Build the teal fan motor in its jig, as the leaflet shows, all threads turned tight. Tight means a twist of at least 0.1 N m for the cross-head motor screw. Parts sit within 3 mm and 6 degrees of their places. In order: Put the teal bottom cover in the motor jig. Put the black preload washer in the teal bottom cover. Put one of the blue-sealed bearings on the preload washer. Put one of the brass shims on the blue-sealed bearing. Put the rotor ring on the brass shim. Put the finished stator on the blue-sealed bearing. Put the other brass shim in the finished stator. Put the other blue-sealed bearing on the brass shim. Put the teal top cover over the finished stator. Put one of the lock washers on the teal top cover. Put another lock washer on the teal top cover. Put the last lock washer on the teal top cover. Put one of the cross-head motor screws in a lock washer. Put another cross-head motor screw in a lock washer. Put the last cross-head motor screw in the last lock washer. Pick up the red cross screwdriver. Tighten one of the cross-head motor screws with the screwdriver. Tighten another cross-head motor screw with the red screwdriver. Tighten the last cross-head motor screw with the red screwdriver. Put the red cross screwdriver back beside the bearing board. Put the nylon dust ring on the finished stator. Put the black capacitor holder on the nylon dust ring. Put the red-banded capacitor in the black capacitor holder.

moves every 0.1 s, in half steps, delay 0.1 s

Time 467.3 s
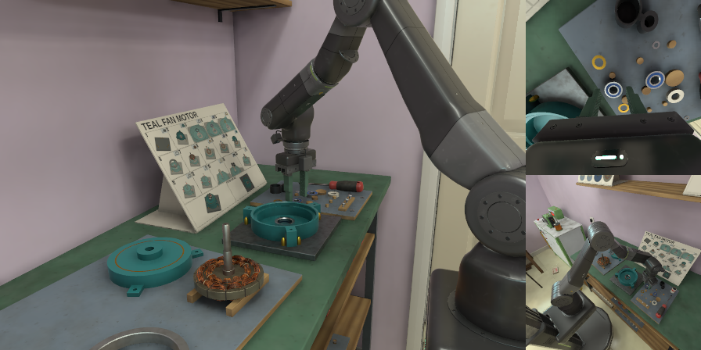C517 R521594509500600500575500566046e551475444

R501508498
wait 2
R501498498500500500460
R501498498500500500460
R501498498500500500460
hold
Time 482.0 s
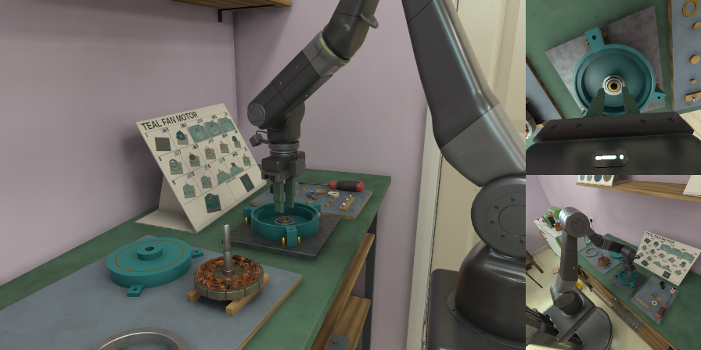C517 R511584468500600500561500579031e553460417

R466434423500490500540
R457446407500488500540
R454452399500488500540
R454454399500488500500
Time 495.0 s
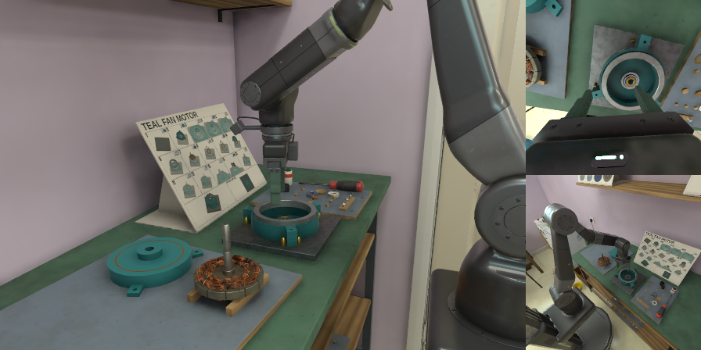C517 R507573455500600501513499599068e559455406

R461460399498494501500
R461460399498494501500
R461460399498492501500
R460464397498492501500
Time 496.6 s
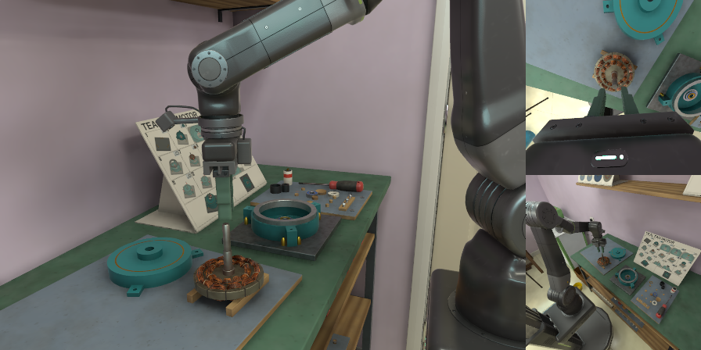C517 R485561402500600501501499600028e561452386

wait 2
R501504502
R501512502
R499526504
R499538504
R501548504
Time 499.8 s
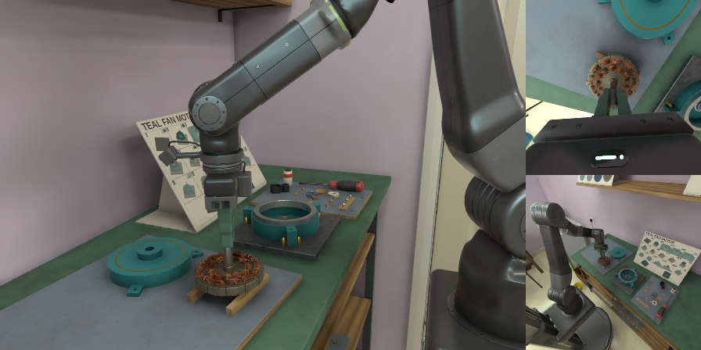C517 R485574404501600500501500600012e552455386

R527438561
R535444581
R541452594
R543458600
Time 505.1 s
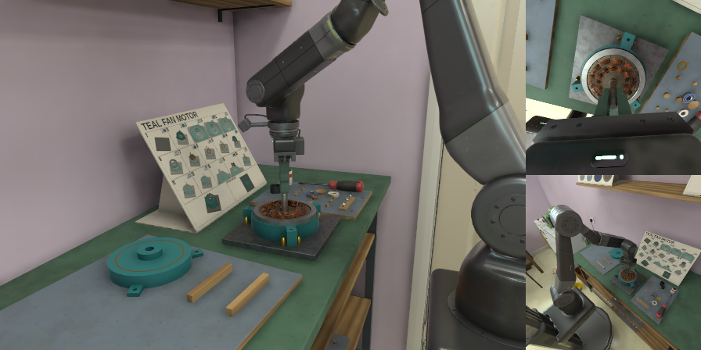C517 R512574468500600500501500600012e558457413

hold
hold
hold
R502498499
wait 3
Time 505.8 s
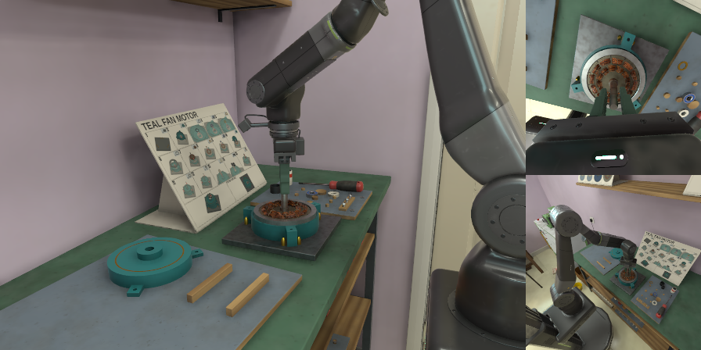C517 R512574468500600500501500600022e558457413

R501492498
R501482498
R502460499
R502442499
R502424506
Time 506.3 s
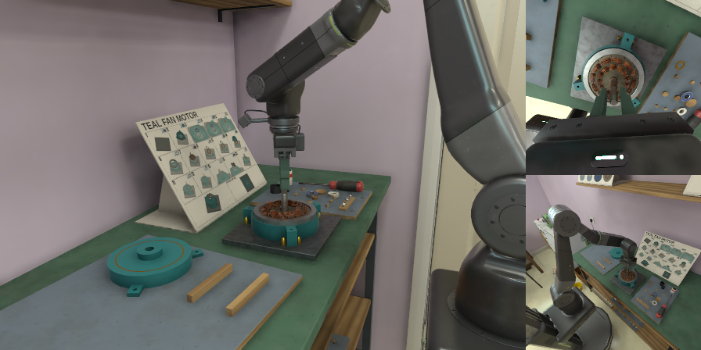C517 R512570468500600500501500600022e560456412

R500420519500502500512
R498446547500512500500
R497486572498522501500
R496524589498528501500
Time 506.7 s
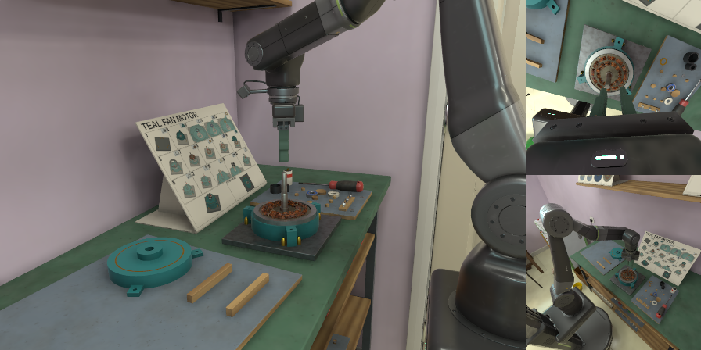C517 R512556471500600501502499600022e564454410

R494544596500528500500
R494558596502526499500
R495564594502526499500
R495570587502526501500
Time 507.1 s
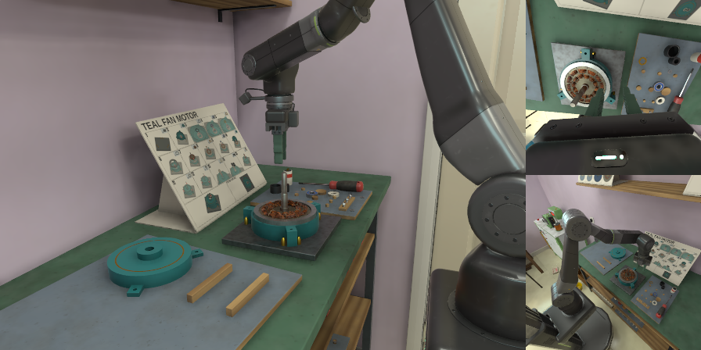C517 R510564493500600499524500597034e555462425

R497574580502524501500
R498578568501520502500
R497576551500514500500
R498566528502508499500
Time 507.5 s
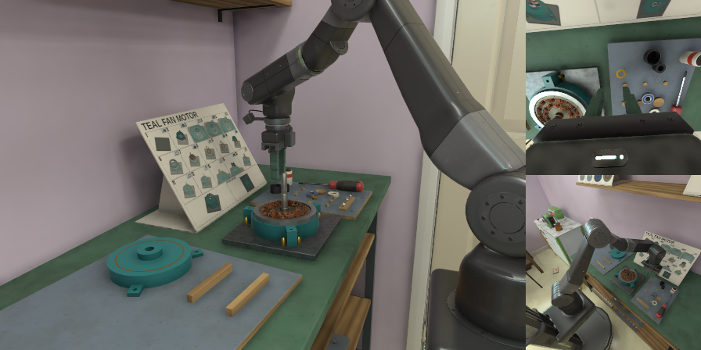C517 R509580511500600499541501591034e548475441

R499552509
R500532500
R502516499
hold
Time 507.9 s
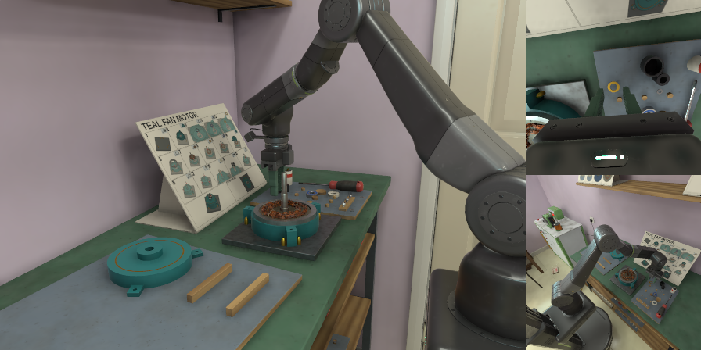C517 R509592515500600500544500590034e544482447

R501500498
hold
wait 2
R501510496
R501520496
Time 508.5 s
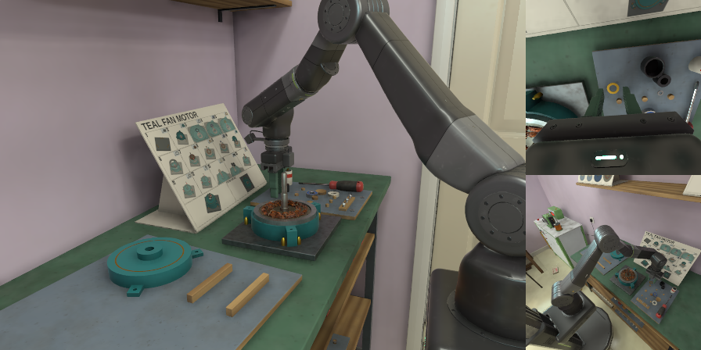C517 R509593516500600500544500590034e544482447

R501522496
R501516498
R501508498
hold
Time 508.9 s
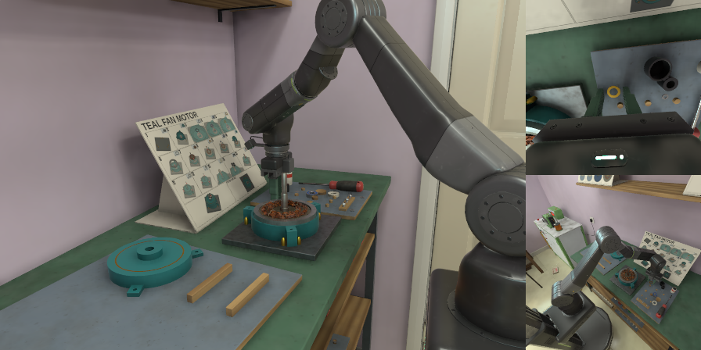C517 R509597515500600500544500590034e543484449

R501500498501500502466
hold
hold
hold
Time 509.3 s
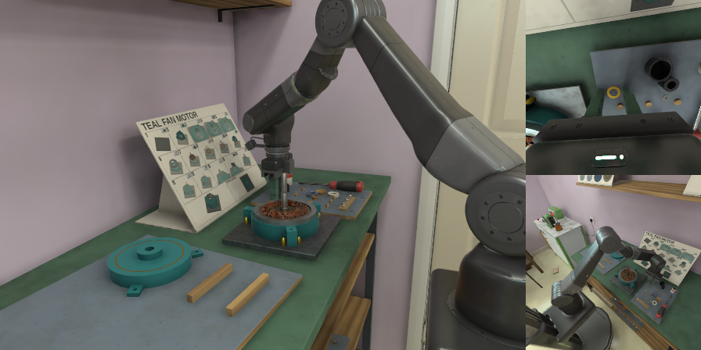C517 R509598515499600500544500590034e543484449

hold
hold
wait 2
R501492498
R501482498
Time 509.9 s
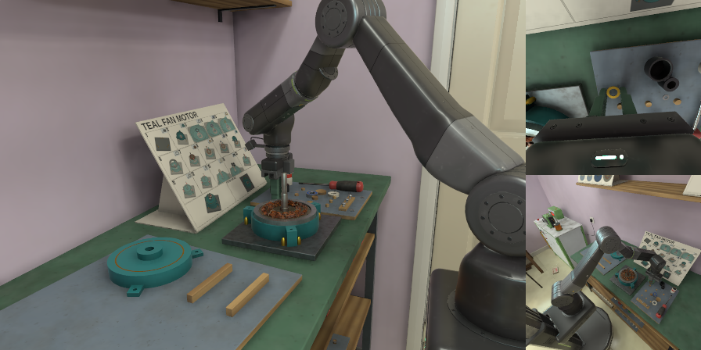C517 R509598515499600500544500590024e543484449

R501460496
R501440489
R502422472
R504414453499498498500
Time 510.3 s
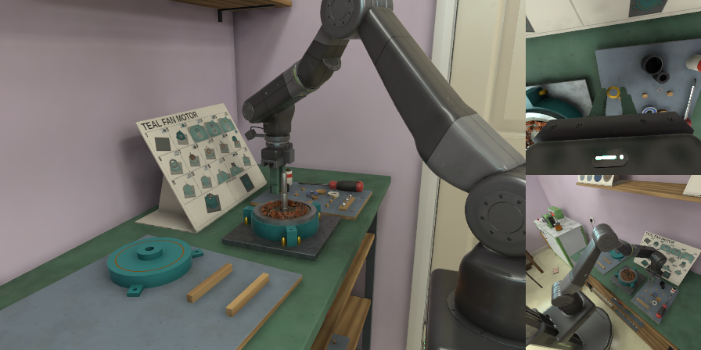C517 R509588514499600500544500590024e545480446

R505412434500494500500
R504418419500494500500
R506424410500494500500
R507428406500492500500
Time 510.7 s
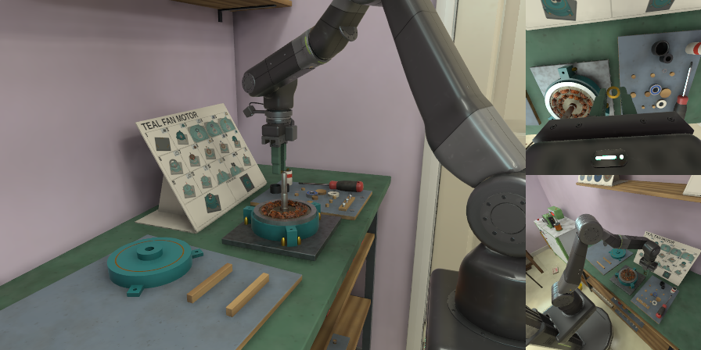C517 R510570499499600501541500591024e552467432

R506432404498492501500
R504438405498494499500
R505450413498494499500
R506464423500494500500
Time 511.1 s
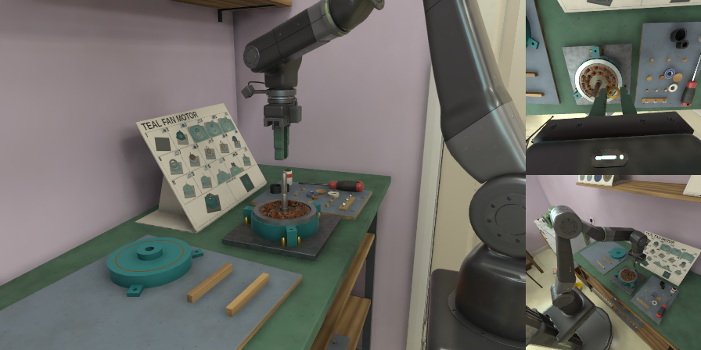C517 R511557479499600501536500593024e561456416

R505490442500496500500
R503514463
R501530483
R500532494
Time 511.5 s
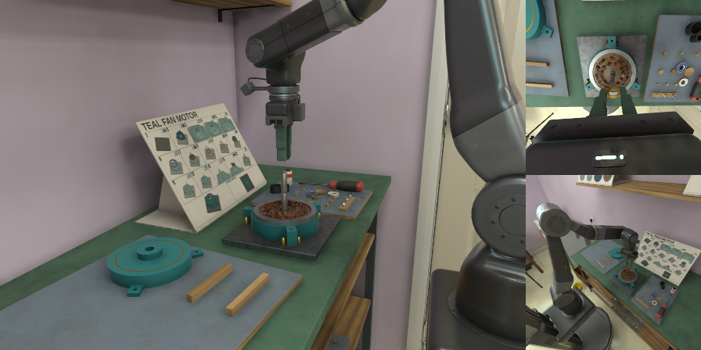C517 R512556469499600501534500594024e566453408

R499524498
R499514498
hold
hold
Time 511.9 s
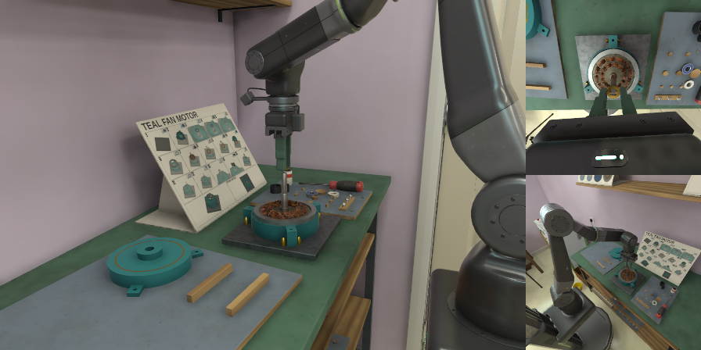C517 R511561468499600500534500594024e564454409

R502500499
hold
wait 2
R502504499
R502512499
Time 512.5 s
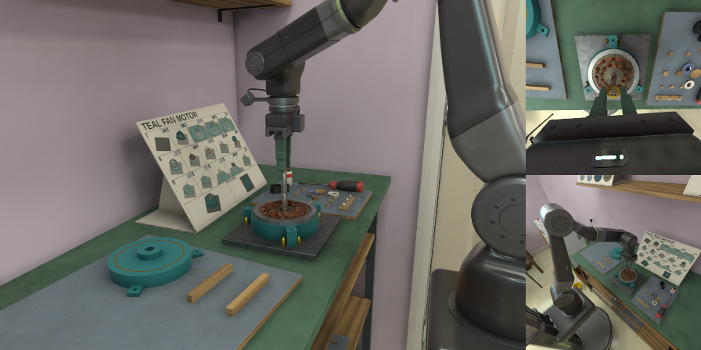C517 R511561468499600500534500594024e564454409

R502526499
R504538499
R502546499
R501544498
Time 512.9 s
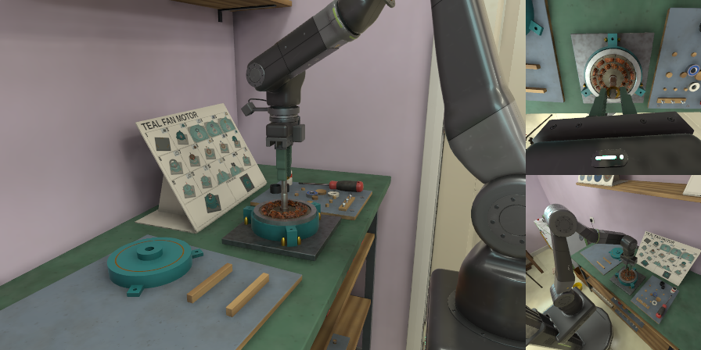C517 R512566469500600500534500594024e562455411

R501532498
R501516498
R501508498
hold
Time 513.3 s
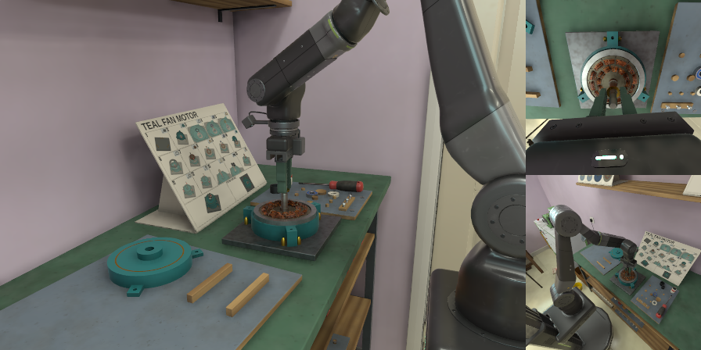C517 R512574468499600500534500594024e558457413

hold
R502498499
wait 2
R501504498
R501506498
R500508500
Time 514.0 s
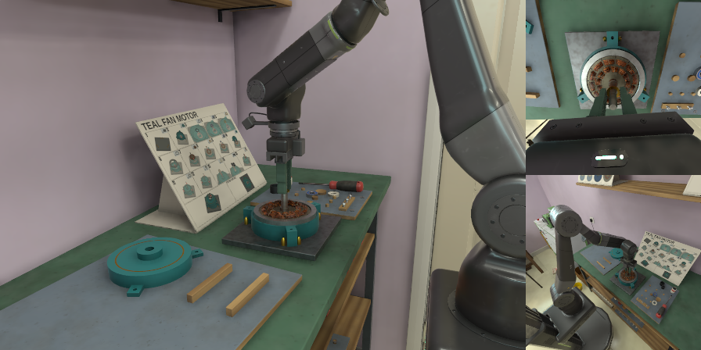C517 R512575468499600500534500594024e558457414

R500506500
hold
hold
hold
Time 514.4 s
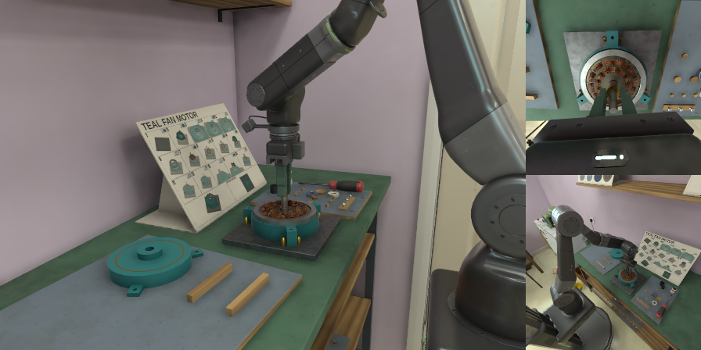C517 R511576469500600500534500594024e557457414

R501512498
R501526498
R502532499
R502528499
R502520499
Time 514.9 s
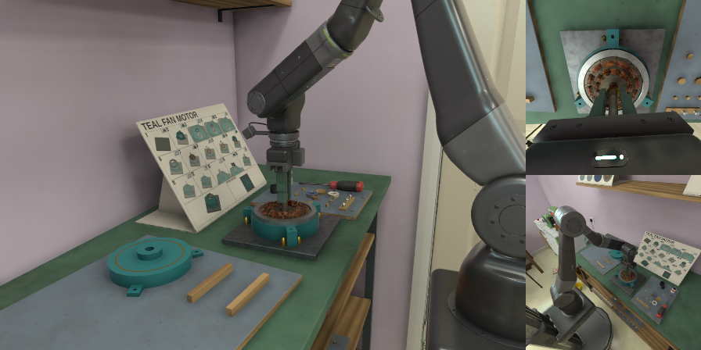C517 R511581468499600500534500594024e555459416

R501514498
hold
hold
R502500499498500501510
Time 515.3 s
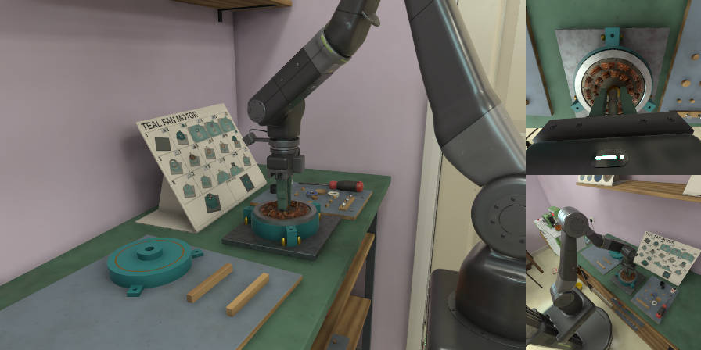C517 R511584468499600501534500594024e553460417

R502500499498500501507
hold
hold
R501500498
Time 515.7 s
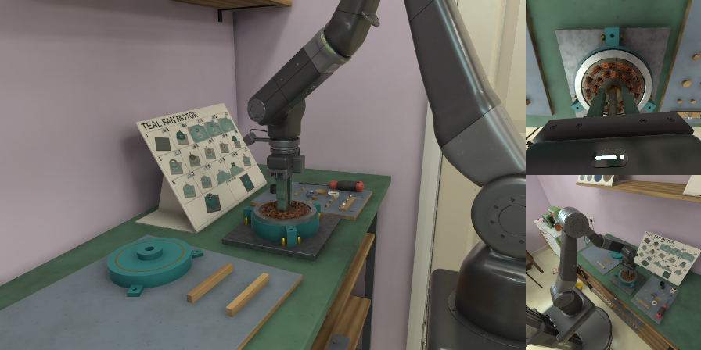C517 R511584469499600500534501594034e553460417

hold
hold
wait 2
R501492498
R502480499
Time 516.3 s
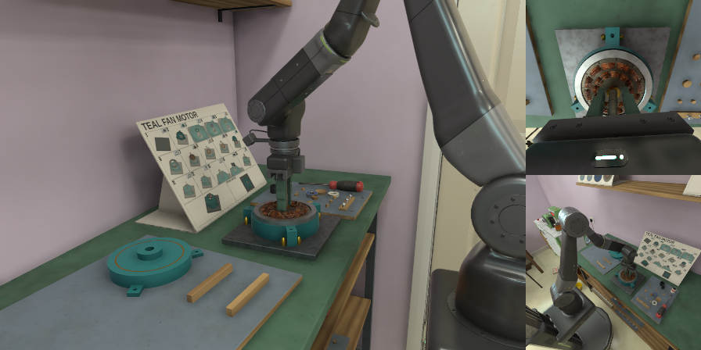C517 R511584468499600500534501594031e553460417

R502458499
R502436499
R502412499
R503400503500502500514
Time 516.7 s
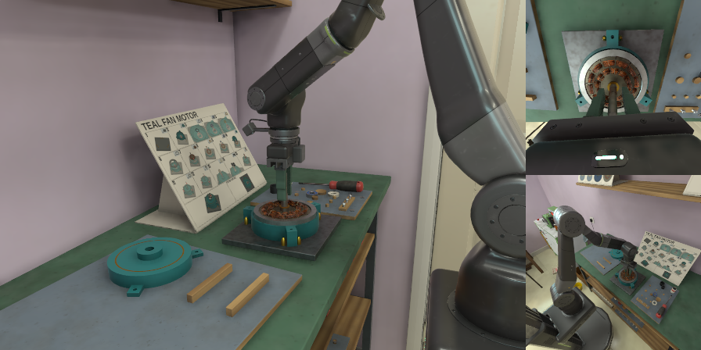C517 R512576469499600500534501594031e557457414

R510410518500512500500
R518432538500528500500
R529470566500554500500
R538506589499572498500
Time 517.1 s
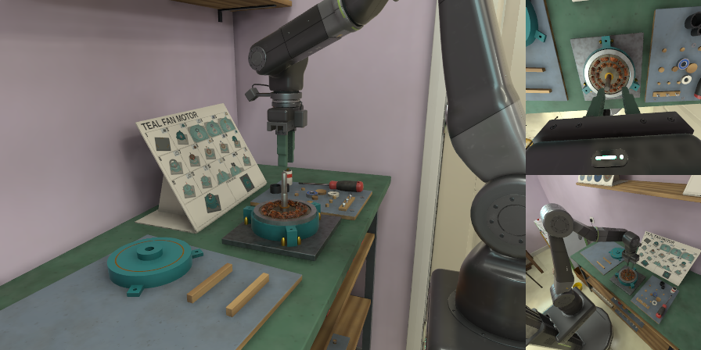C517 R513557473499600500543500590031e565454410

R541534598499578498500
R541546598500578500500
R539554595500576500500
R539558593500572500500
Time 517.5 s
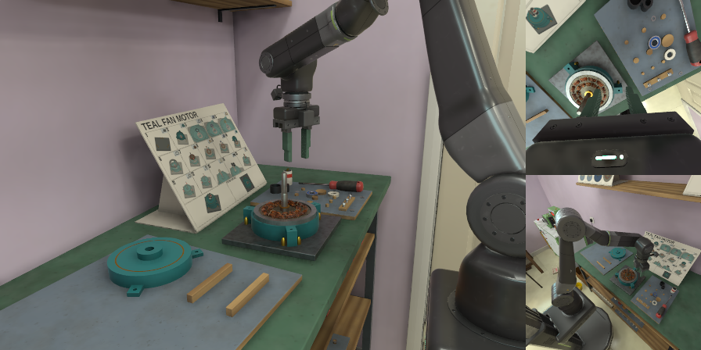C517 R521563493499600500585501553045e562459423

R539560593502570499500
R538560591502570499500
R535562579502564499500
R528562565502554499500
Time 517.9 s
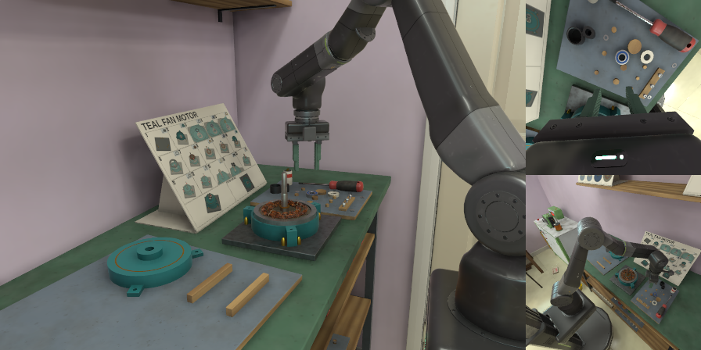C517 R529574511500600500600500509045e559469440

R519558540502534499500
R510548520
R504532505
R500516500
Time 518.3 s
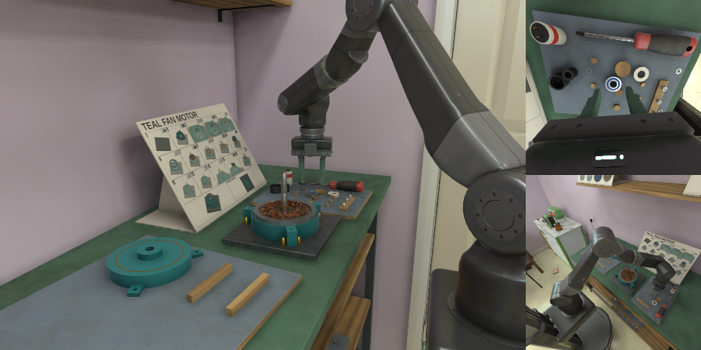C517 R534587524500600499597500475045e557477451

hold
R501500498
hold
hold
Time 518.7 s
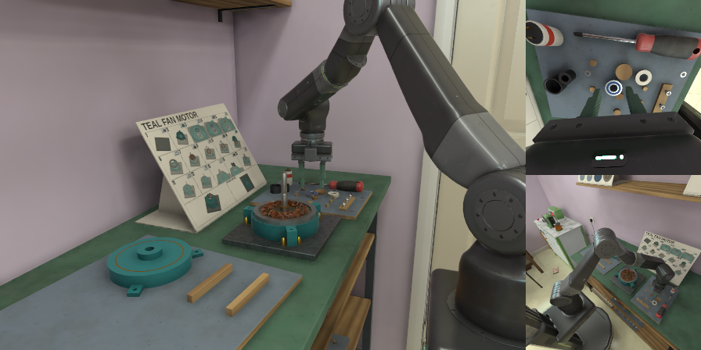C517 R534591524500600500597500476045e557478452

hold
R501514498
R501530498
R501532498
R501520498
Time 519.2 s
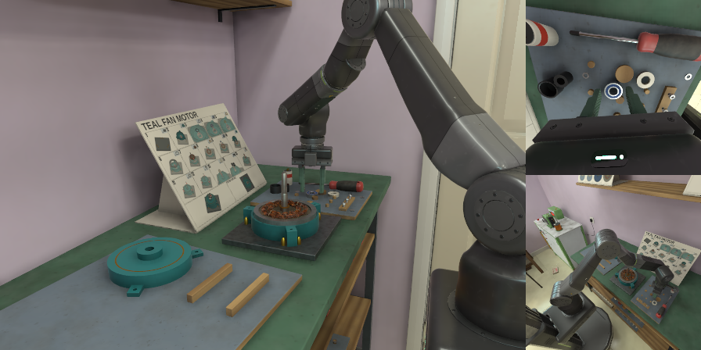C517 R534594524500600500597500476045e556480453

R501510496
hold
hold
R501496498501500502460
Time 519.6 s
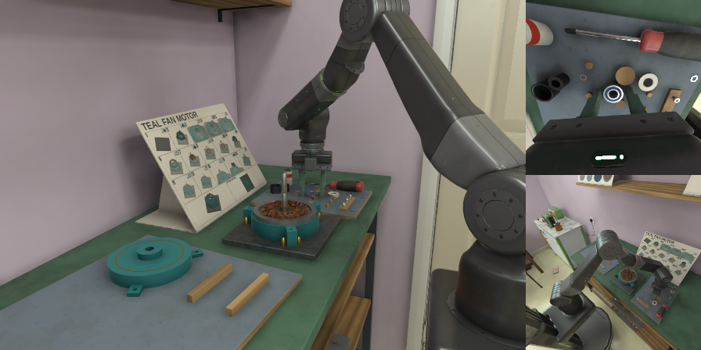C517 R534597524500600500597500476045e555481454

R501496498501500502460
R502498499500500500460
R502498499500500500466
hold
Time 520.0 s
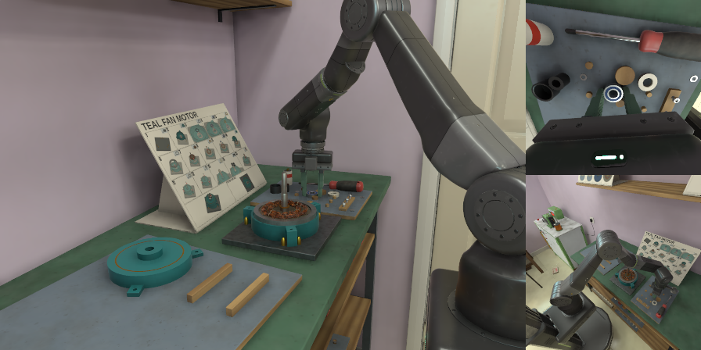C517 R534597524500600500597500476034e556481454

R501498498
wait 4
R499492498
R499480496
R500458492
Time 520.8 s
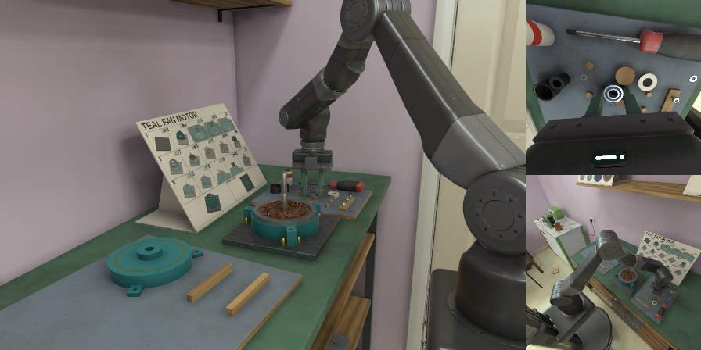C517 R534597524499600500597501476034e556481454

R497438482
R486426460500496500500
R476422436500492500500
R468426418500490500500
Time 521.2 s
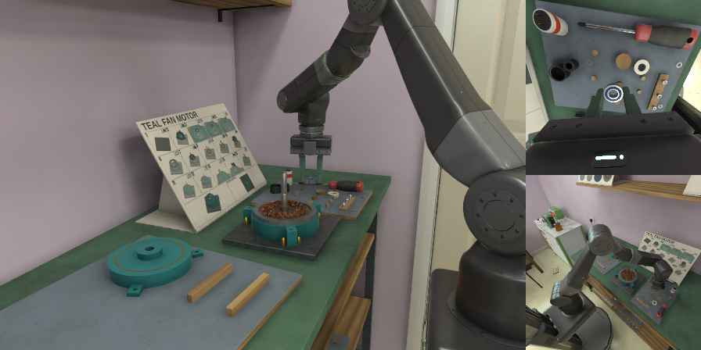C517 R532583519499600500598501478034e558474448

R466430408500490500500
R462434405498490501500
R462434403498490501500
R461436401498490501500
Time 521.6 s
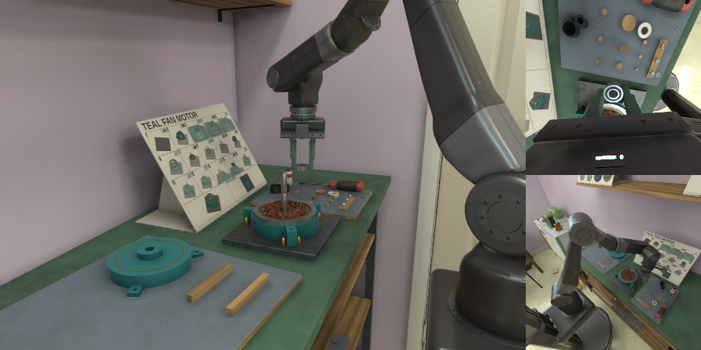C517 R525570502499600501599501484034e560463431

R461440401500490500500
R464448402500490500500
R466456410498492501500
R473476427498492501500
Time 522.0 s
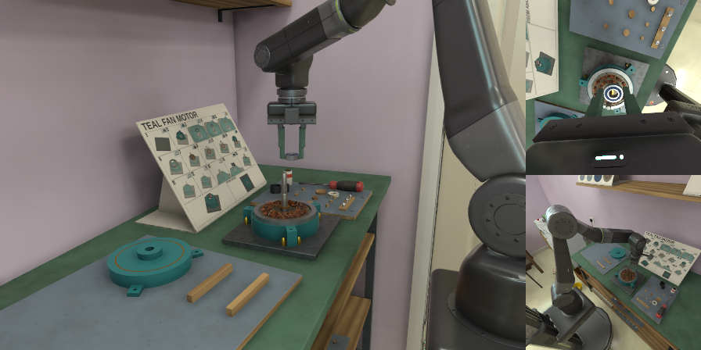C517 R516557479499600501600501493034e565455414

R479496446498494501500
R486516467
R493528483
R498526494
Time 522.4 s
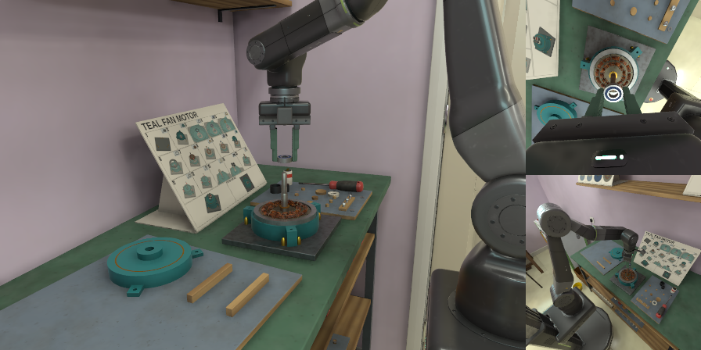C517 R512557469499600500600501496034e566453408

R501514498
R502506499
hold
hold
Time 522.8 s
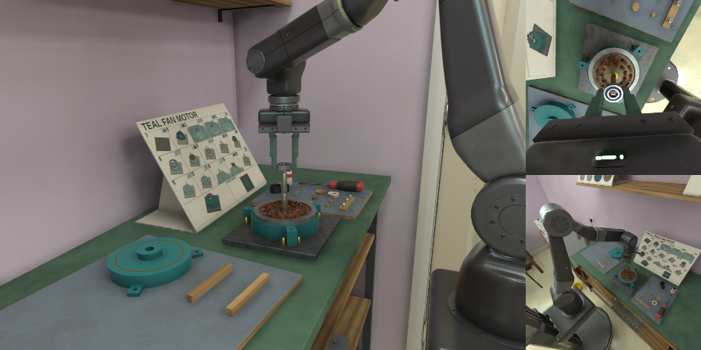C517 R512560468499600500600501496034e564454409

hold
R501502498
R501508498
R501522498
R501534498502500499500
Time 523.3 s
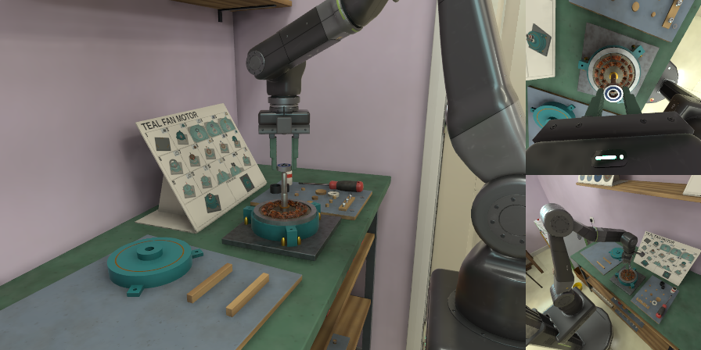C517 R512561468499600500600501496034e564454409

R501542498
R501544498
R502538499
R502528499
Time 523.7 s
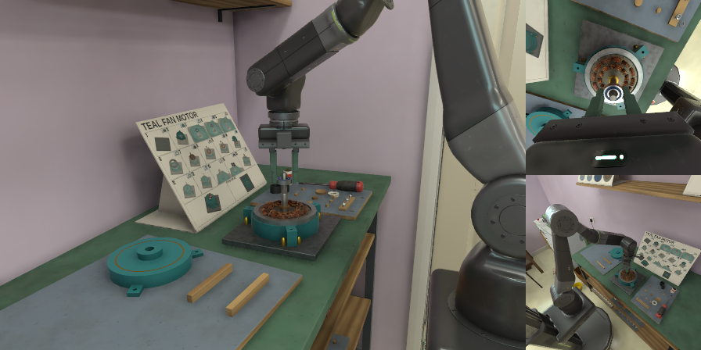C517 R512570468500600500600500496034e560456412

R502518499
R501512498
R501508498
hold
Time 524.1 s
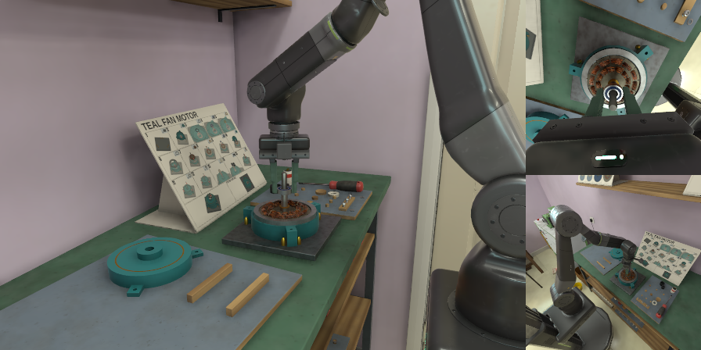C517 R512575468499600500600501496034e558457414

hold
hold
R502512499
R502524499
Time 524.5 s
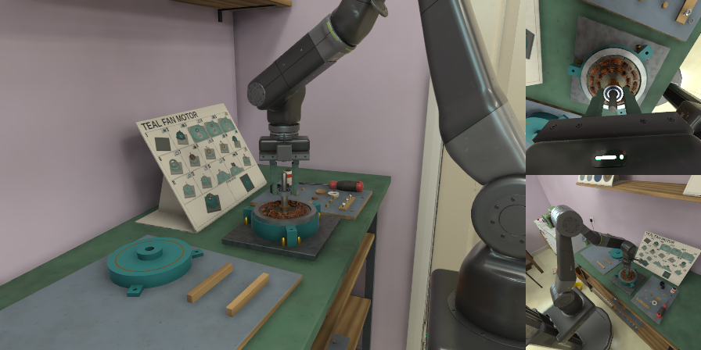C517 R512576468499600500600501496034e558457414

R501528498
R501524498
R502518499
R502512499
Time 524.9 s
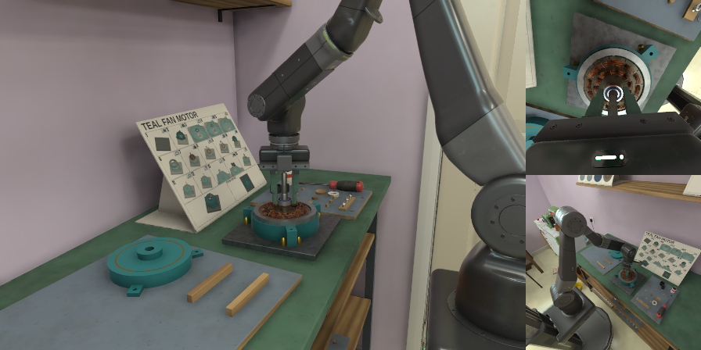C517 R512582468499600500600501496034e555459416

R501506498
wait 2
R502500499500500500510
R502500499500500500507
hold
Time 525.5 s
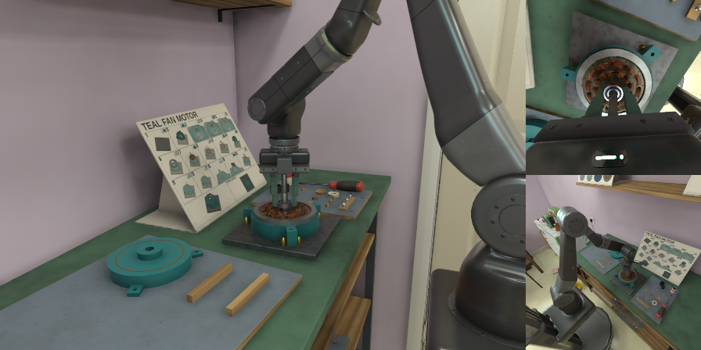C517 R512583468499600500600501496034e554459417

hold
hold
R501500498
hold
hold
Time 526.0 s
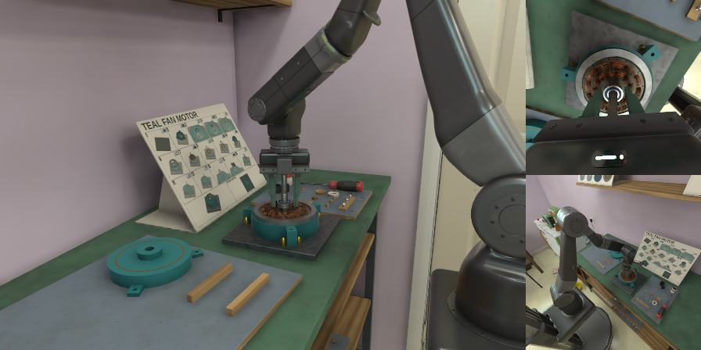C517 R512583468499600500600501496041e554460417

hold
R502492499
R502480499
R501460498
R501438498
